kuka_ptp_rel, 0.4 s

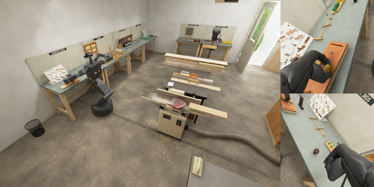R joints 80 104 -70 117 107 -62 -16, 336 -430 1067, 0 0 -100, 88 47 0, 0, tips 21 44 80, 17 48 125, 6 44 75, -10 40 67, -22 38 60. L joints 56 74 -71 122 66 -46 12, 394 246 904, 0 0 -100, -78 63 0, 18, tips 16 -31 124, 23 -64 125, 6 -65 124, -10 -41 57, -21 -40 52. Torso joints 323. Base. Camera -1913 1684 2289, 36 -72 -59, -90 -44 -1

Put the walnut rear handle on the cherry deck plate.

L: PTP_REL {A1 2.32, A2 -4.58, A3 1.60, A4 -11.72, A5 29.35, A6 -9.32, A7 -47.59}
L: GRIP(3.1)
L: SET_thumb({thumb_x -1.5, thumb_y -0.6, thumb_z 0.1})
L: SET_middle({middle_x 0.0, middle_y 0.3, middle_z 1.0})
L: SET_ring({ring_x -0.5, ring_y -2.4, ring_z -1.2})
